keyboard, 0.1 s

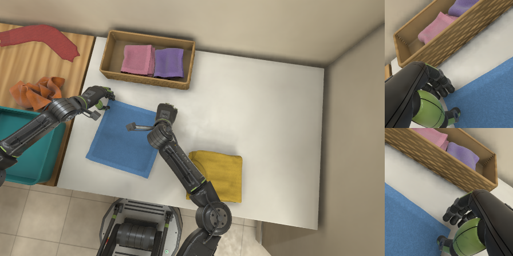R -128 859 210, -13 99 3, 16 -1 99, 26, tips 16 27 124, 21 68 125, 4 69 125, -13 70 121, -28 72 109. L -357 867 276, 13 99 -4, -33 0 -94, 26, tips 15 -27 124, 21 -68 125, 4 -69 125, -12 -69 121, -27 -72 109. Base. Camera 897, 0 98 19, 100 0 0

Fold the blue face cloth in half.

R> a1 f1 s1 e1 thumb -1 -6 2 index 0 3 1 L> e1 thumb 0 6 2 index 0 -2 1 middle 0 -1 1
